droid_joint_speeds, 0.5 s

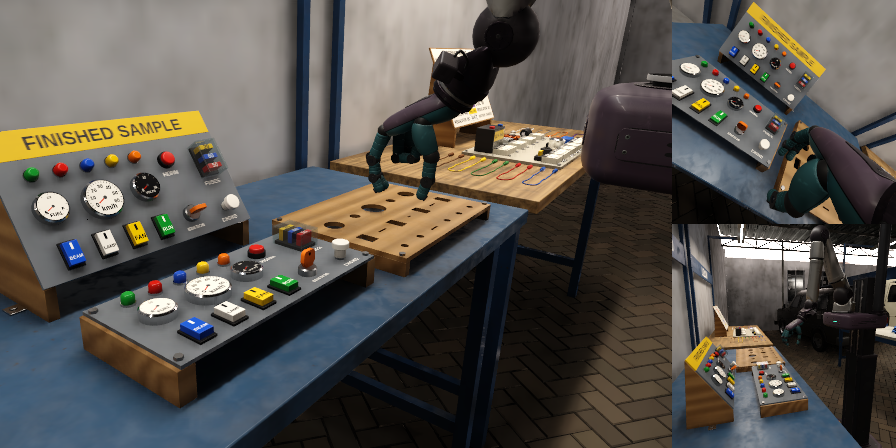R joints -15 34 -9 143 0 -33 9, 390 37 143, 0 0 -100, 100 0 0, 50, tips 15 15 124, 23 79 126, 6 80 125, -10 40 66, -22 39 60. Torso joints 866. Base. Camera 58 682 335, 53 -78 -33, -82 -57 4

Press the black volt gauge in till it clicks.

done
